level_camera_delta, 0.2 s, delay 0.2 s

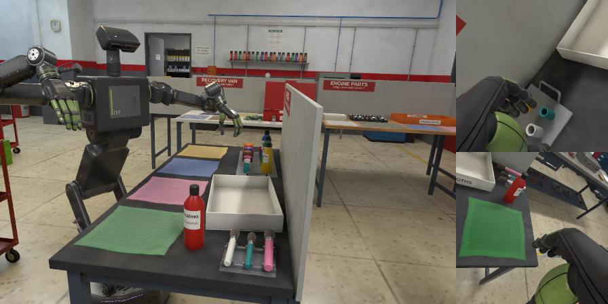R -499 178 965, 0 100 0, 78 0 -62, 96, tips 15 -12 123, 21 106 124, 4 106 125, -13 107 122, -28 104 102. L 14 285 1432, 0 100 -1, -88 0 48, 53, tips 15 -13 125, 21 -81 125, 4 -81 125, -12 -82 122, -27 -84 110. Base. Camera 481, 1 25 97, 100 -4 0

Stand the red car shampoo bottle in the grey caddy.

R500500500500500500500 L485491404499514500501t500500500i499500500m500501500r500500500l500500500 B500500500
